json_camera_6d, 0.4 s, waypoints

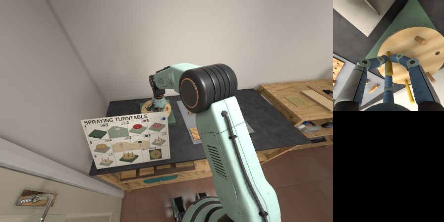R -46 13 758, 0 66 75, -38 -69 61, 6, tips 0 -10 146, 10 6 146, -10 6 146. Base. Camera 692, 0 -67 -74
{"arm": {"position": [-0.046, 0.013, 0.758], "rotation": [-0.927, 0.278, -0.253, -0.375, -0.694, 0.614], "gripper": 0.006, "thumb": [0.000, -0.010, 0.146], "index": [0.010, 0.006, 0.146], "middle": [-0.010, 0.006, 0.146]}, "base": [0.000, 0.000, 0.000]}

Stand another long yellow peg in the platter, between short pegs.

{"arm": {"position": [-0.027, 0.005, 0.765], "rotation": [-0.927, 0.279, -0.251, -0.375, -0.694, 0.614], "gripper": 0.000, "thumb": [0.000, 0.003, 0.139], "index": [-0.009, -0.003, 0.134], "middle": [0.010, -0.004, 0.133]}, "base": [0.000, 0.000, 0.000]}
